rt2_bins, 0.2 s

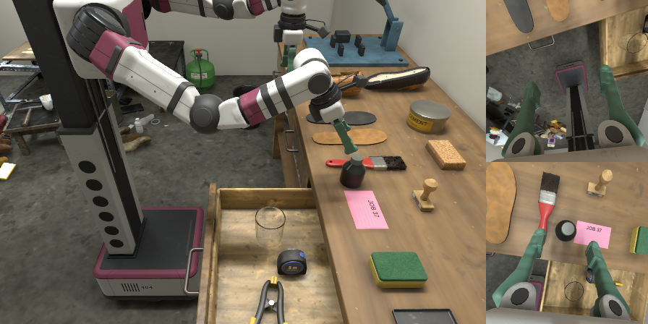R 651 -266 283, 53 -2 -85, -5 -100 0, 70. L 523 -62 363, 0 0 -100, 0 -100 0, 100. Camera 392 -936 756, 1 77 -63, 100 -1 0

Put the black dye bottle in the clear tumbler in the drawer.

0 130 128 124 128 128 128 86 128 128 128 128 128 128 0
